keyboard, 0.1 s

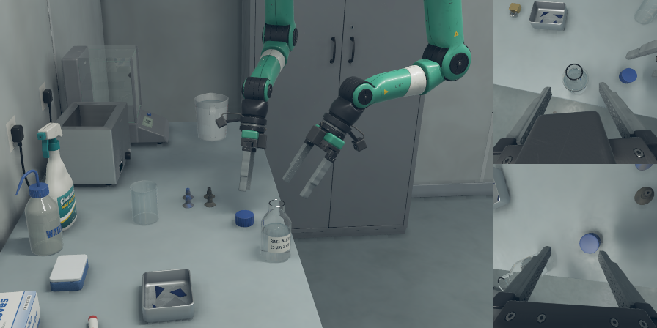R 1 611 1300, -12 92 -37, 12 39 91, 80. L 118 543 1165, -53 82 -21, -37 0 93, 80. Base. Camera 718, 0 39 92, 100 -1 0

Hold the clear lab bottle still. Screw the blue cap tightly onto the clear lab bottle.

R> f9 w1 i2 e1 l1 x14 L> a4 f8 s1 k1 j2
